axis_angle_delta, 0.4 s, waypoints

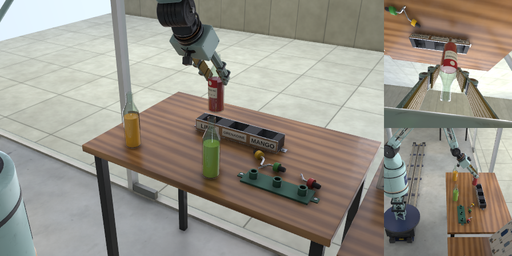R 875 -129 256, 65 0 -76, 0 100 0, 57. Base. Camera -280 -825 747, 73 51 -46, 57 -82 -1

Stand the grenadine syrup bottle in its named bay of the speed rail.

position: 4.3 -4.1 -1.1; rotation: 0.02 -0.11 0.99 10.4; gripper: 4.7
base: 0.0 0.0 0.0
